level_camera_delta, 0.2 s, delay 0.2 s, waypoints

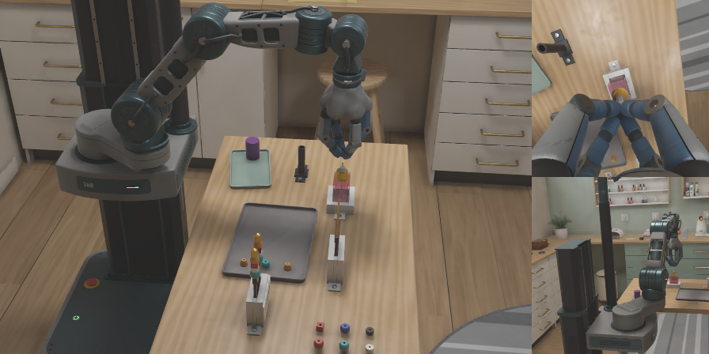R 156 842 1406, 0 100 0, 36 0 -93, 8, tips 0 -14 157, 13 0 157, 0 13 157, -13 0 157. Base. Camera 1791, -1 54 84, 100 2 0

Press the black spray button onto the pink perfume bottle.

R500522500500500499492t500510495i482500490m500482490r518500490 B500500500
